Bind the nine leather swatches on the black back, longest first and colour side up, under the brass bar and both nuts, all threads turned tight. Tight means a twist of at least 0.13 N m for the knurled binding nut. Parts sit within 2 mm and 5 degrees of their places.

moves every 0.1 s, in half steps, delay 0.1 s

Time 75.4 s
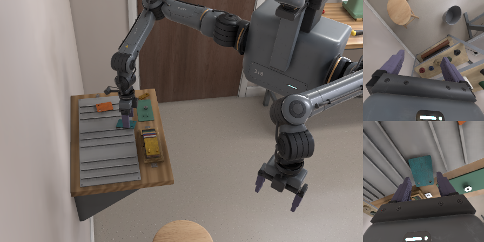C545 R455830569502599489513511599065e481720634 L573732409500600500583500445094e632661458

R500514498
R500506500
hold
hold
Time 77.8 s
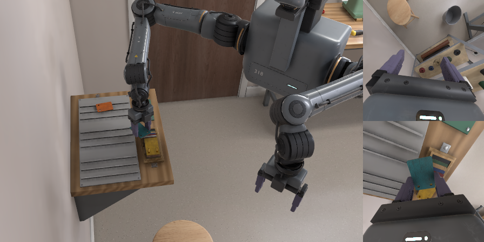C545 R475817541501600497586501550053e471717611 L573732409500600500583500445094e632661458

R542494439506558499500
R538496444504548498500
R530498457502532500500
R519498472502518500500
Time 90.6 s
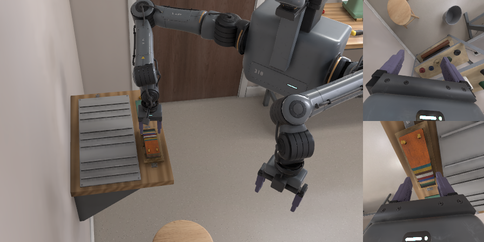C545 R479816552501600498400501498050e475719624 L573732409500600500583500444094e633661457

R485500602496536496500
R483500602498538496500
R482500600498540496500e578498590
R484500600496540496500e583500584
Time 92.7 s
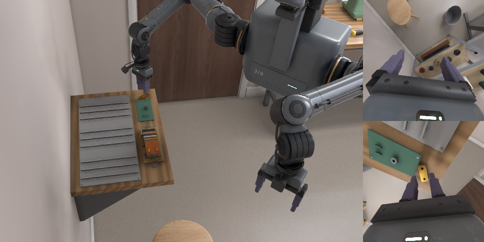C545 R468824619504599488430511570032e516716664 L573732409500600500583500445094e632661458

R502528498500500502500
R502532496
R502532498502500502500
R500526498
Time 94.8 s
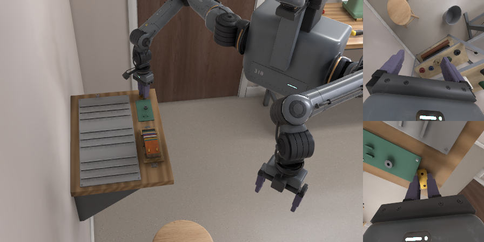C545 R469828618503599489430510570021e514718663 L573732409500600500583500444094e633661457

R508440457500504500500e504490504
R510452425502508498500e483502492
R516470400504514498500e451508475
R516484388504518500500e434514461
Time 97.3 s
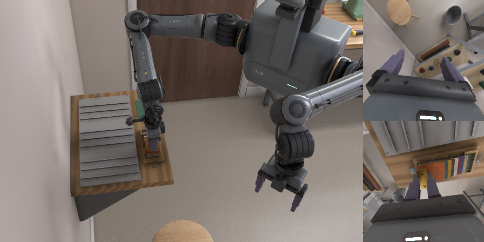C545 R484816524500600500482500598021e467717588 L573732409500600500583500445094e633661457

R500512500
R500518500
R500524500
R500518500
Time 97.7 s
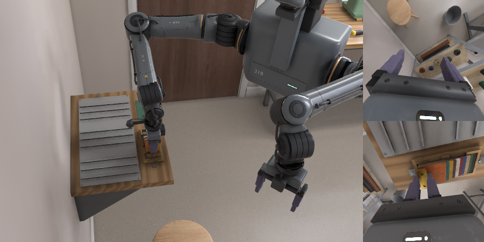C545 R484821524500600500482500598021e467719587 L573732409500600500583500445094e633661457

R500508500
hold
hold
hold
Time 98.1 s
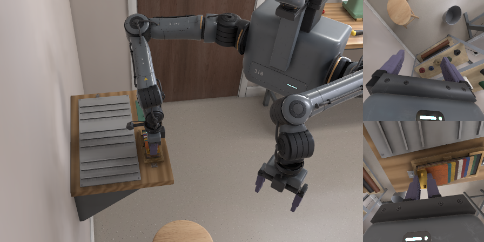C545 R484822524500600500482500598021e467720587 L573732409500600500583500444094e632661457

R500500500500500500510
R500500500500500500509
hold
hold
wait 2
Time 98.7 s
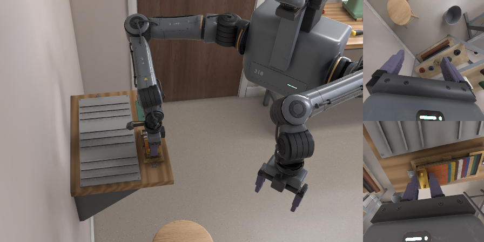C545 R484822524500600500482500598030e467720587 L573732409500600500583500445094e633661457

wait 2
R500484500
R498466504500498500500
R495452525500492500500
R491448551500484500497
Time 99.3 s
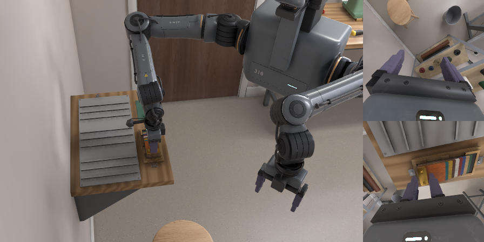C545 R484815526500600500479500598030e467717591 L573732409500600500583500445094e633661457

R488466578500472500500
R484488596502458500500
R485500604502450500500
R485500602500446500500
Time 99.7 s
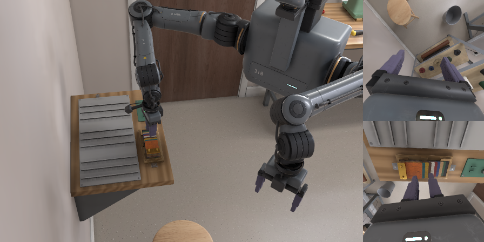C545 R481811546500600500452500588027e471717613 L573732409500600500583500445094e633661457

R484500600500442500500
R482502598500440500500
R484502596500440500500
R486502598500442500500
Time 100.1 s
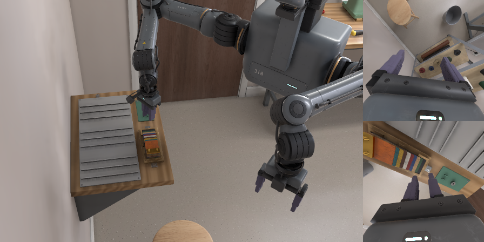C545 R477811568500600500419500558027e483719636 L573732409500600500583500445094e633661457

R484508598500442500500
R484516598502444500500e559478564
R485530592502452500500e549472545
R486542578500460500500e540482536
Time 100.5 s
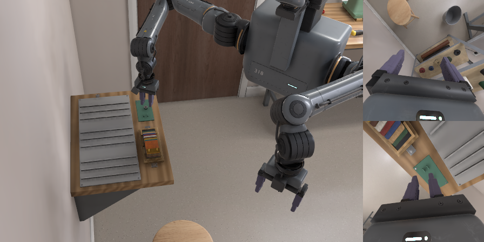C545 R473815589500600500402500522027e496715651 L573732409500600500583500444094e633661457

R489540551500472500500e522492518
R495532529500484500500
R497520510
R500508504500498500500
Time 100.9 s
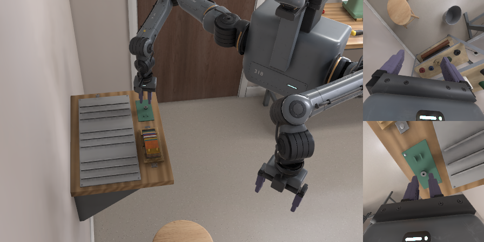C545 R472822597500600500400500508027e499714653 L573732409500600500583500445094e632661458

hold
R500500500
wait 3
R500514500
R500526500
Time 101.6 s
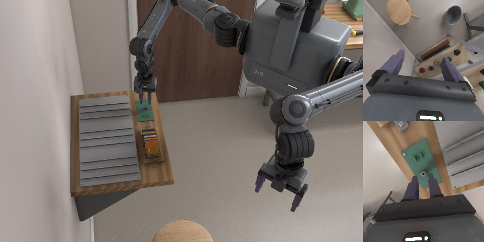C545 R472823597500600500400500507027e498714653 L573732409500600500583500445094e632661458

R500532500
R500534500
R500526500
R500514498
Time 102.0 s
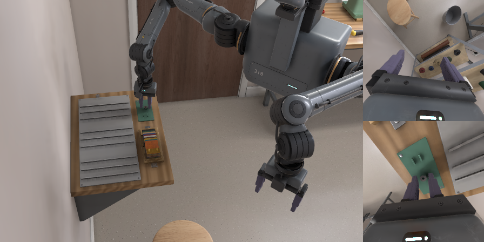C545 R472830597500600500400500507027e495715650 L573732409500600500583500445094e632661458

R500506500
hold
hold
R500500500500500500487
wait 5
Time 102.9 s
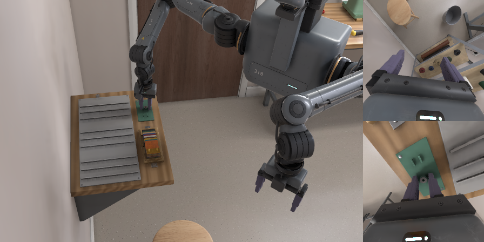C545 R472831597500600500400500507027e495715650 L573732409500600500583500445094e632661458

hold
hold
hold
hold
R500486500500500500496
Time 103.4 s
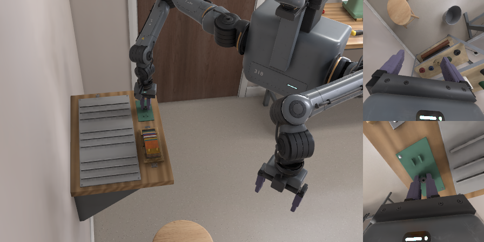C545 R472831597500600500400500507017e495715650 L573732409500600500583500445094e632661458

R500470498
R502456484500496500500e509502509
R504450463500488500500
R506458437500474500500
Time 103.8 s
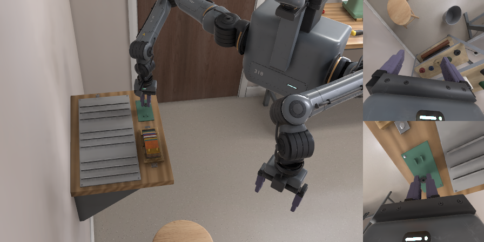C545 R473821591500600500400500501017e496715651 L573732409500600500583500445094e632661458

R508472419500460500500
R509484411500450500500
R509490411500446500500
R509494415500442500500
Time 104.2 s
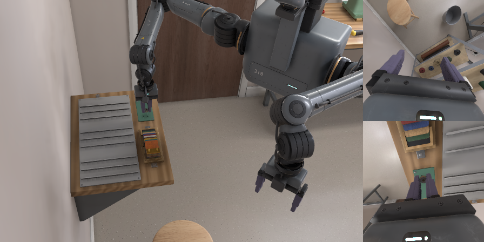C545 R474818574500600500405500468017e485717639 L573732409500600500583500445094e632661458

R509494417500440500500
R509496417500438500500
R507496417500438500500
R508496419500438500500
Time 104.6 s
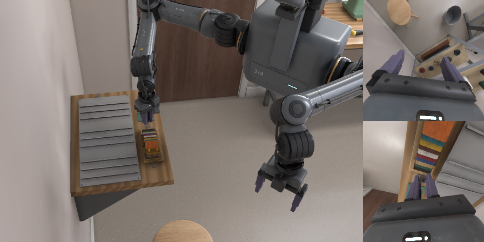C545 R477816554500600500435500424017e475720623 L573732409500600500583500445094e632661458

R509494417500440500500e465500419
R509494415500442500500e471498415
R507494413500444500500
R510496419500452498500
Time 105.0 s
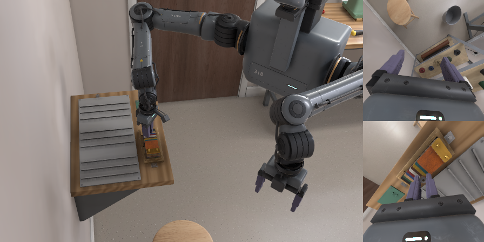C545 R479815535500600500473500404017e469720604 L573732409500600500583500445094e632661458

R508496423498462500500
R506496443498474500500
R504498463500486500500
R502498482500494500500
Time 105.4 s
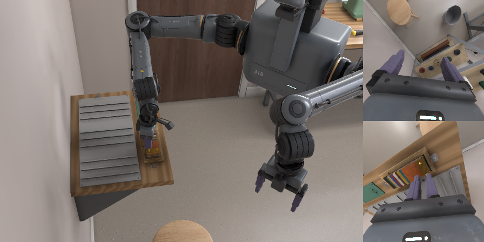C545 R480815524500600500489500401017e467720591 L573732409500600500583500445094e632661458

hold
R500500500
R500500500500500500500
hold
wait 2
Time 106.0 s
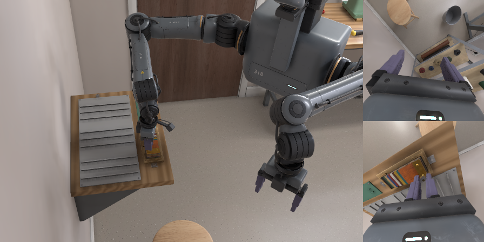C545 R480814523500600500491500400017e467720591 L573732409500600500583500445094e632661458

R498504500
R498508502
R500510502
R500510500
R500510500
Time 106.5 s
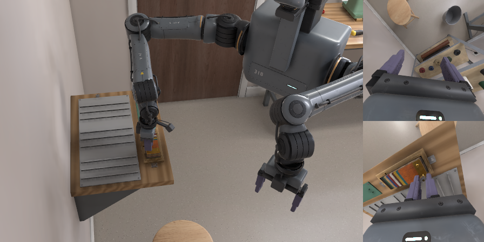C545 R480816524500600500490500400017e467721590 L573732409500600500583500445094e632661458

R500510500
R500510500
R500508500
hold
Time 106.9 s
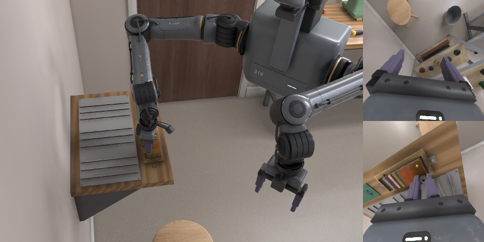C545 R480818523500600500490500400017e467722590 L573732409500600500583500445094e632661458

hold
R500502500500520500500
R500502500500544500500
R500502500500576500500
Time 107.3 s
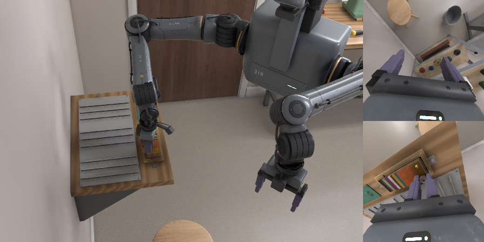C545 R480818523500600500475500403017e467722590 L573732409500600500583500445094e632661458

R500502500500602500500
R500502500500614500500
R500502500500618500500e500502502
R500502500500618500500
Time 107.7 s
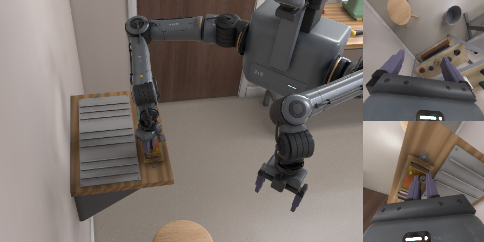C545 R480819523500600500418500443017e467724591 L573732409500600500583500445094e632661458

R500502500500618500500
R500502500500618500500
R500502500500618500500
R500502500500616500500
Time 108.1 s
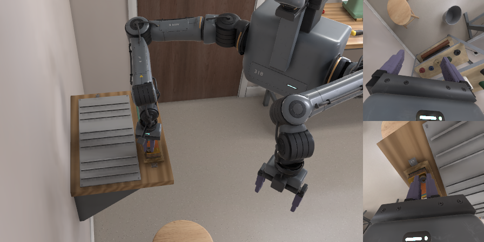C545 R480819523500600500404500528017e468726591 L573732409500600500583500444094e632661458

R500502500500616500500e500502502
R500502500500618500500
R500502500500618500500
R500502500500616500500
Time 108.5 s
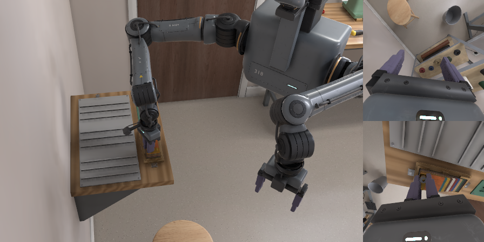C545 R480819523500600500461500592017e468727591 L573732409500600500583500445094e632661458

R500502500500616500500e500498498
R500502500500616500500e498488500
R500502500500618500500
R500502500500618500500
